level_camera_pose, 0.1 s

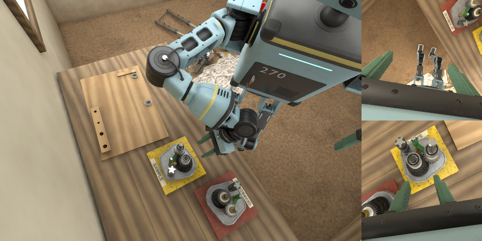R 149 696 256, -49 87 -11, -21 0 98, 46. L 517 443 161, 0 100 0, -94 0 34, 110. Base. Camera 1624, 8 88 47, 100 -9 0
R537674314451587489479500598046 L629611290500600500406500534110 B500500500

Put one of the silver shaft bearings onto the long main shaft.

R530677325451587495489500599053
